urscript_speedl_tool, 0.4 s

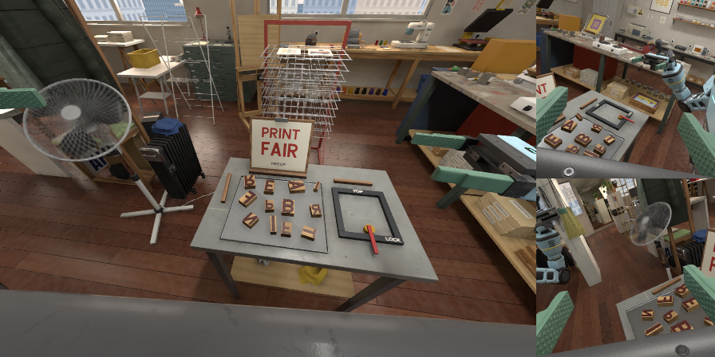R 269 180 237, -94 7 34, 34 12 93, 110. L -277 87 168, 95 7 30, 30 1 -95, 110. Base. Camera 542, 0 71 71, 100 0 0

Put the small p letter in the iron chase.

speedl(in_tool([0.000, 0.000, 0.000, 0.00, 0.00, 0.00]), a=5) # right
rq_move(0) # right
speedl(in_tool([0.000, 0.000, 0.000, 0.00, 0.00, 0.00]), a=5) # left
rq_move(0) # left
set_base([0.067, 0.155, -0.134])
